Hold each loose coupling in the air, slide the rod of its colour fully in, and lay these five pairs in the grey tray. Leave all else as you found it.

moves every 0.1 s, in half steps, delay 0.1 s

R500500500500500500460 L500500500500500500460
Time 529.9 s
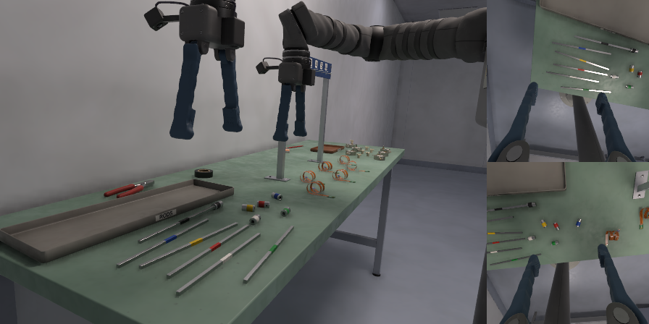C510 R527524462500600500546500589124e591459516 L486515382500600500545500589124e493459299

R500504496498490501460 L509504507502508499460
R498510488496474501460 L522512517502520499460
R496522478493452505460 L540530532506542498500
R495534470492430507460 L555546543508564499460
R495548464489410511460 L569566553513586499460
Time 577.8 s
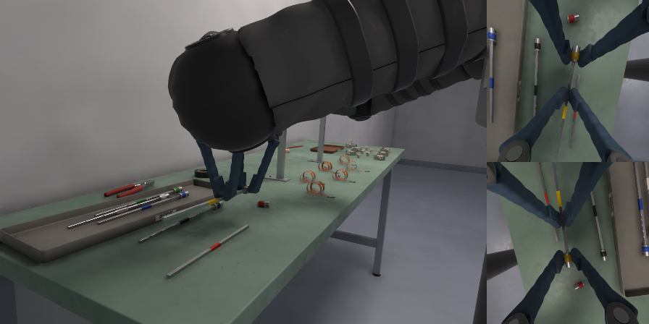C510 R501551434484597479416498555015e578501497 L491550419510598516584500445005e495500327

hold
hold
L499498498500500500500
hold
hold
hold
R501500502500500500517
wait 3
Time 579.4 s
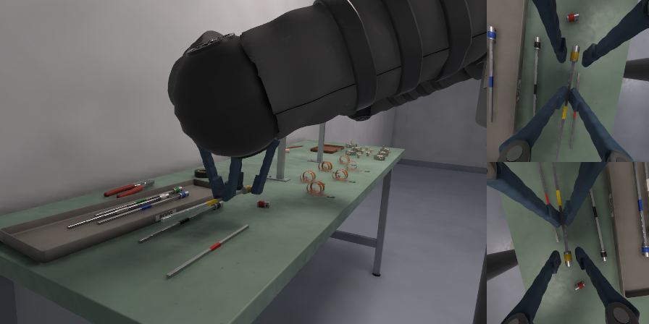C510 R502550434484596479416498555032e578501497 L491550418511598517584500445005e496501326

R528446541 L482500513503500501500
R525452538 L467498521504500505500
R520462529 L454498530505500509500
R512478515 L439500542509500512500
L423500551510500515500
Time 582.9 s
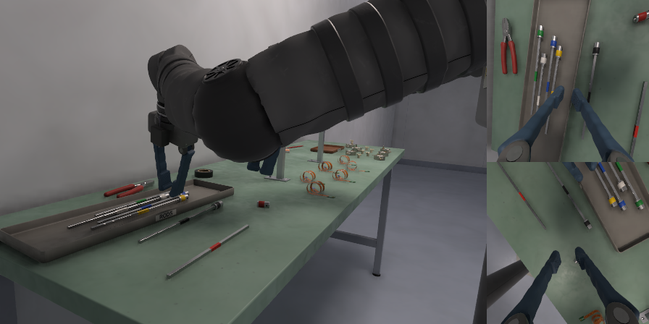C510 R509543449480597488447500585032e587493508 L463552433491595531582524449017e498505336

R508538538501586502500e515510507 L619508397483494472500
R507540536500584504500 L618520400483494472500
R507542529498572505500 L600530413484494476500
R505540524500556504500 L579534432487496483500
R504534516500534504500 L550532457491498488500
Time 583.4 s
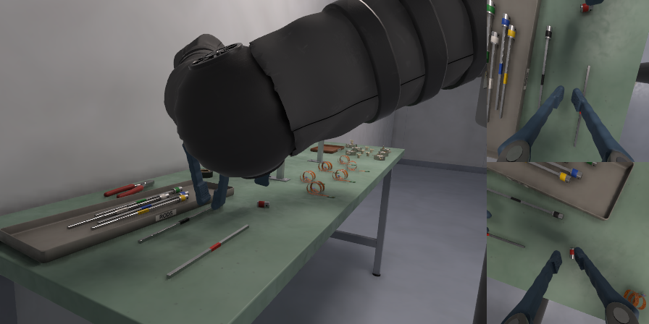C510 R510551457476597502505500600028e590495509 L486553412505597522587506451017e498504317

R502528510501516502500 L529526476
L514516491
L505508496
R500502500
hold
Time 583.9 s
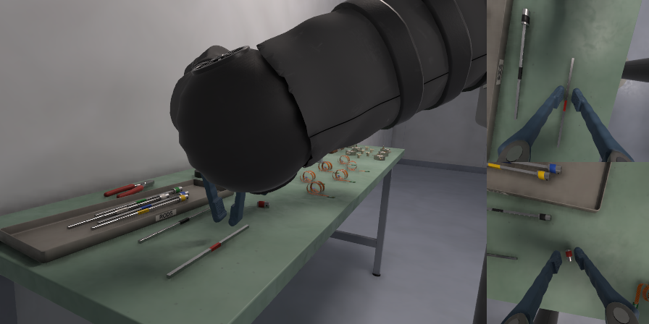C510 R511557459475597505520500598028e592497509 L493558407510598518588500452017e499505313

hold
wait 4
R500520500500494500500 L500520500e510518498
R500538500500490500500 L502538499
R500550500500490500500 L501550497
R498546501 L500546500
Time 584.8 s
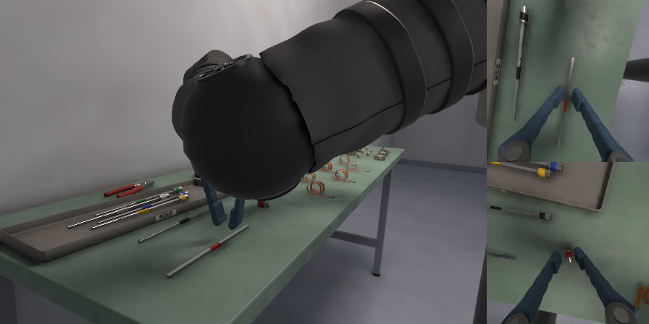C510 R511559459475597505518500598028e592499509 L493560406510598518588500452017e500507313

R500532500 L499534498
R500520500 L500520500
L500510500
L500506500
hold
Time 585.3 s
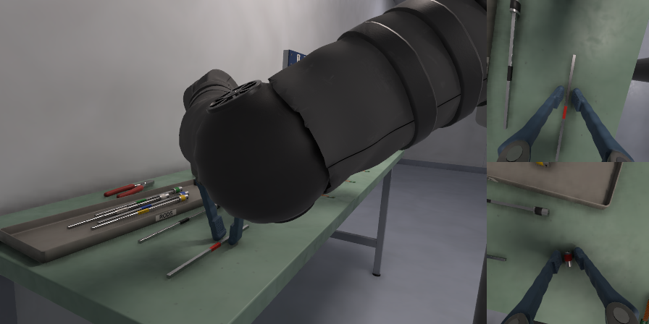C510 R511566459474597504515500599028e594502508 L493566406510598518588500452017e502511313

R500502500500500500472 L500506500500500500492
L500506500500500500492
L500506500500500500492
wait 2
L500504500500500500492
hold
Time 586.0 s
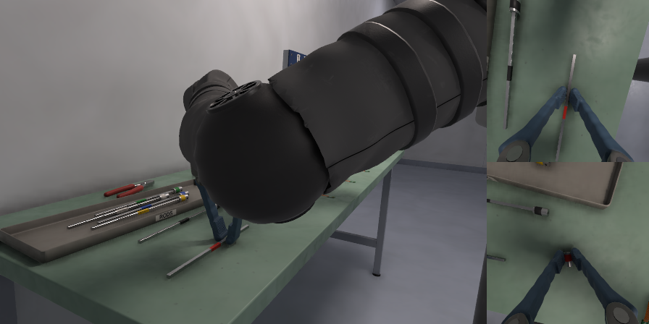C510 R511566459474597504515500599015e594502508 L493567406510598518588500452008e502511313

hold
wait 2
R499486498 L500498500
R498472494500498500500 L501492502
R495456487499486498500 L501482502
R493446477500472496500 L500472504
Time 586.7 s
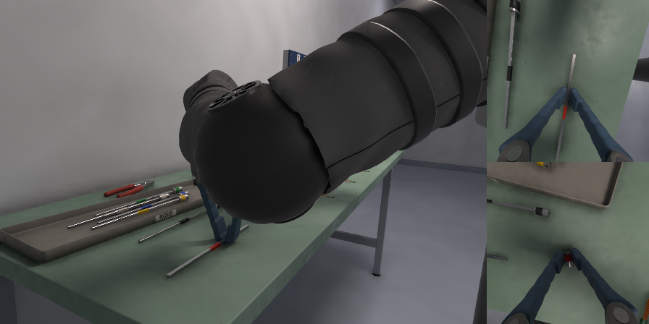C510 R511564459474597504515500599015e593502508 L493567406510598518588500452004e502511313

R492448467500448496500 L498464507
R491456460502428493500 L495458510500502500500
R491466460500412496500 L494454517500504500500
R492474462499406496500 L494456524500506500500
R493480464497406499500e487508488 L494456534500508500500
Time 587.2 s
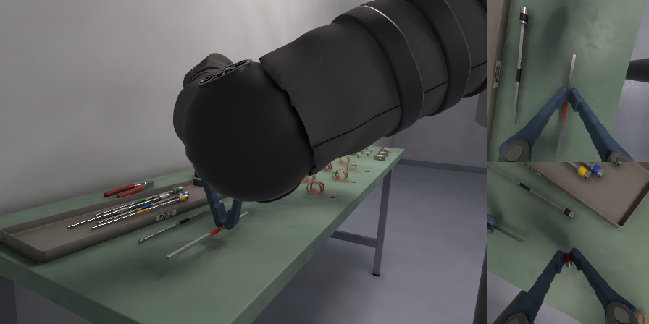C510 R509555452478597495476499597015e589497508 L492559408510598518587500451004e500506315

R493484464496408501500 L493458543500510500500
R494488468495420504500 L495464549500510500500
R495490474496436506500 L500472551500508500500
R497494480498456505500 L505482541
R496494484500472504500 L506490528
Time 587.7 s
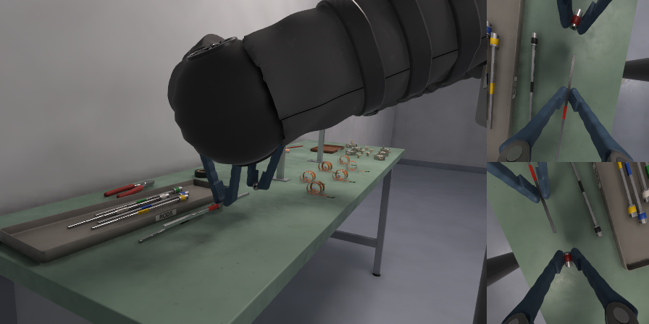C510 R508551446485597481424501565015e586498505 L491551417511598517584500446004e496502324

L503496514
hold
hold
R500500500
hold
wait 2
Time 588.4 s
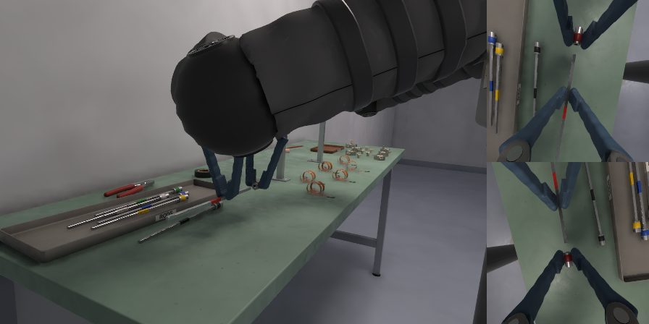C510 R507551444485597479417499555015e585499504 L492550421511598517584500445004e496501328

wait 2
R494498489500498500500
R488496481499498503500
R485496478
R486498480
R489500483
R489500483
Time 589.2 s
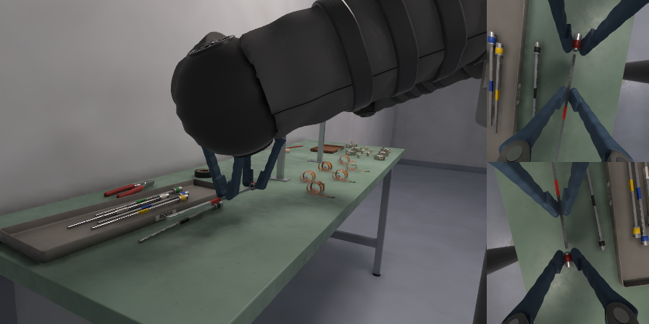C510 R505550440485596478416499554015e583499502 L492550421511598517584500445004e496501328

hold
hold
hold
hold
L505500507
L509500512e503506514
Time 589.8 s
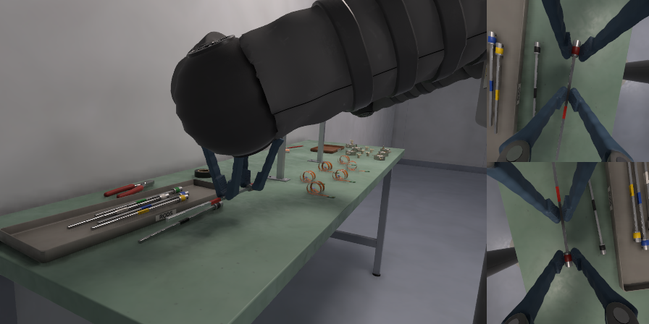C510 R504550438484596478416499554015e581499501 L492550420511598517584500445004e496501328

L511500517
L510500515
L509498512
L508498510
hold
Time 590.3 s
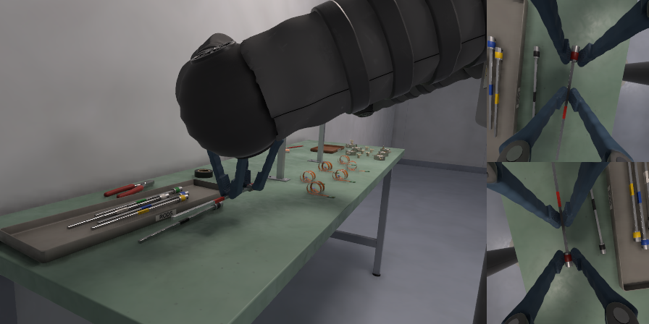C510 R504550439484596479416499554015e581499501 L494550423511598517584500445004e496502330

hold
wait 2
L500500500
L498500494
hold
hold
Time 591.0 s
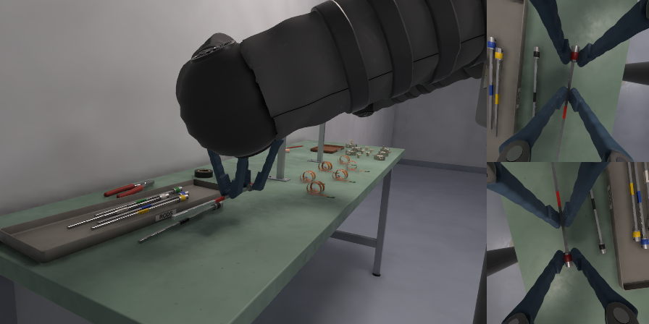C510 R504550439484596478416499554015e581499501 L494550423511598517584500445004e496502330

L497500499
hold
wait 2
R500500500500500500517
hold
hold
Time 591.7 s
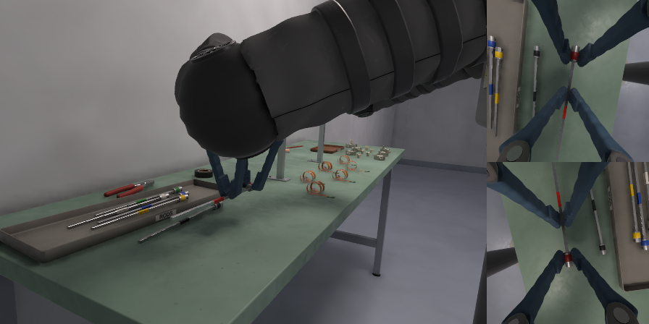C510 R504550438484596478416499554015e581499501 L493550422511598517584500445004e496502330

hold
hold
hold
R505492507
R511478517
R520462529 L496498501
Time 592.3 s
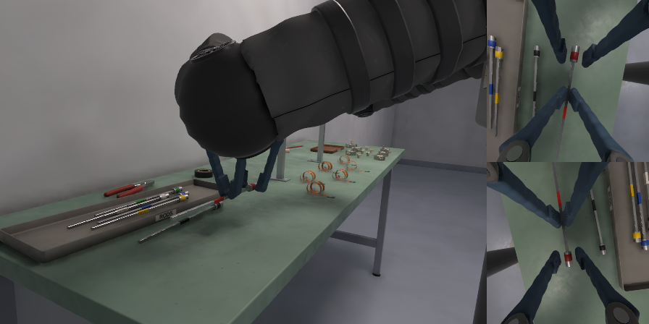C510 R504550438484596478416499554032e581499501 L493550422511598517584500445004e496502330

R525448538 L489498506501500502500
R526448539 L476498516502500506500
R521456533 L462500523505500509500
R515470522 L446500533507500512500
R509484512 L432500541511500517500
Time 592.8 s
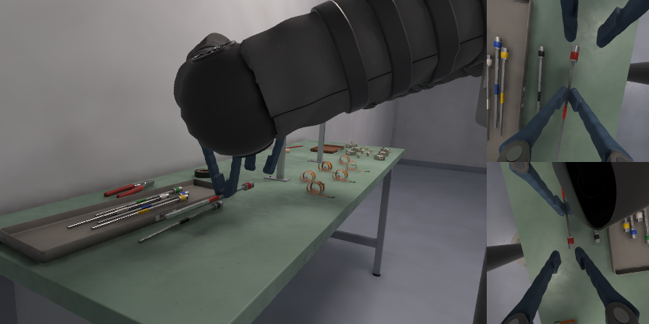C510 R509541445484596478416498555032e586493507 L490550424509598518584503445004e496502331

L420500548513500523500
L411504553517500528500
L405510555518498530500
L404520556518498530500
L411530553516498526500
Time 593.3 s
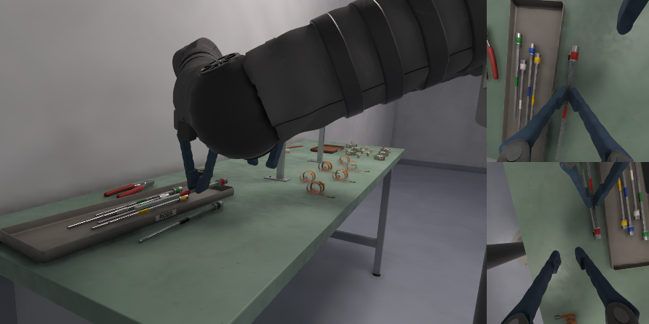C510 R510539447484596478416499554032e587491509 L474551435495596527582520446004e498504337

L423542546512500519500
L441548535507500512500
L460546524
L475540514
L488532507
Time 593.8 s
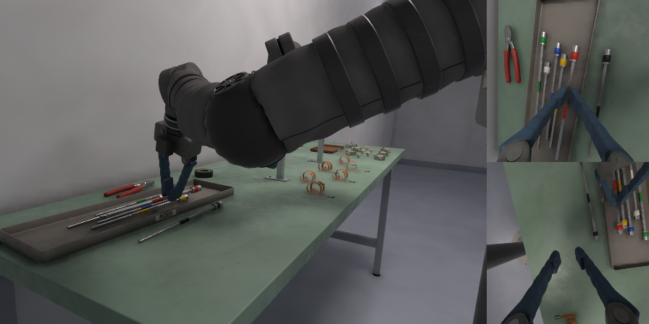C510 R510539447484596478416499554032e587491509 L458559444484593534579533448004e501507345

L493524503
L497516503
L498510501501500502510
L500504500501500502507
hold
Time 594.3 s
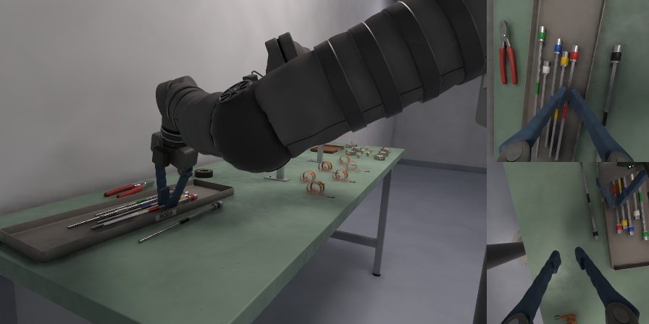C510 R510539447484596478416499554032e587491509 L456564445483592534579534448004e502509347

hold
hold
hold
hold
hold
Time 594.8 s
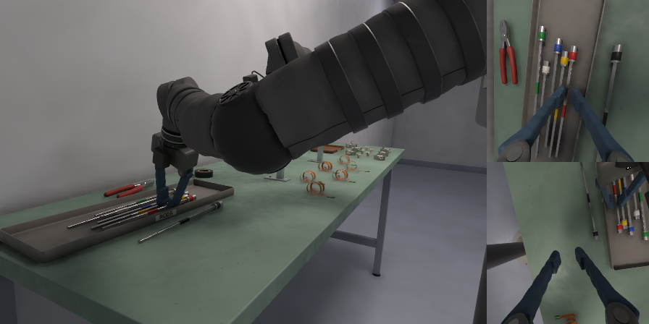C510 R510539447484596478416499554032e587491509 L456564445482592534579535449013e502509346

hold
hold
L501480497
L504458494499500498500
L511426489
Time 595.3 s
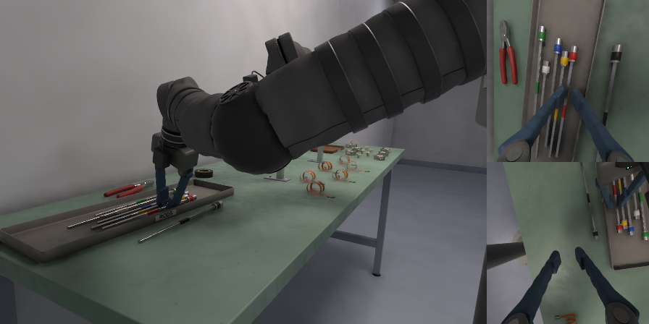C510 R510539447484596478416499554032e587491509 L457564445482592534579534449013e502509346

L519406482494500496537
L533394475485500493500
L543396471476502488500
L549416471474502487500
L543438473475502486500
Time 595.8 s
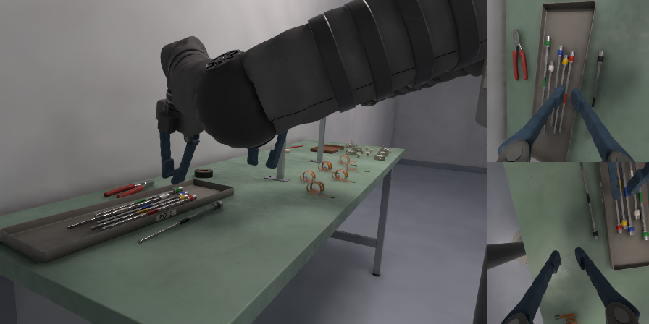C510 R510539447484596478416499554032e587491509 L461545441485595529580529447022e497500344

L530466482481500490500
L516484492
L506496498495500498500
hold
hold
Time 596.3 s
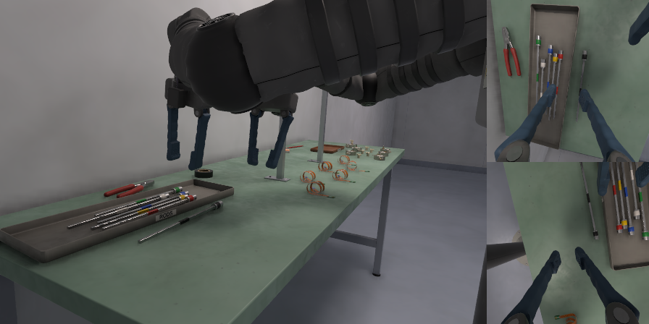C510 R510539447484596478416499554032e587491509 L467537437491598518581518444050e495492347

hold
hold
hold
hold
hold
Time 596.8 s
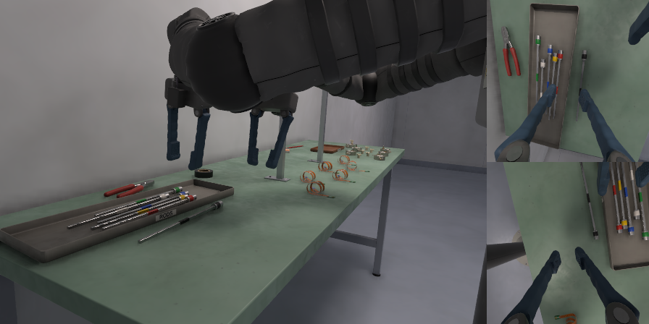C510 R510539447484596478416499554032e587491509 L467537437491598517581518444050e495492348

hold
hold
hold
hold
hold
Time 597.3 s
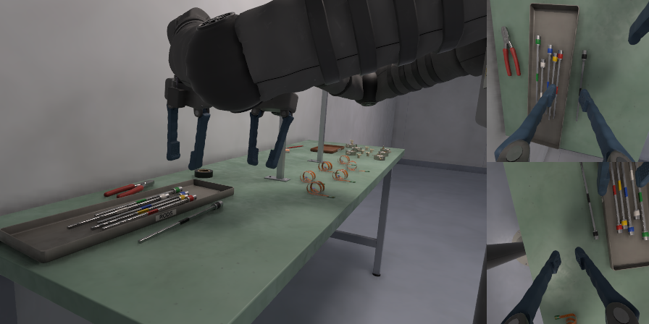C510 R510539447484596478416499554032e587491509 L467537437491598517581518444050e495492348

done
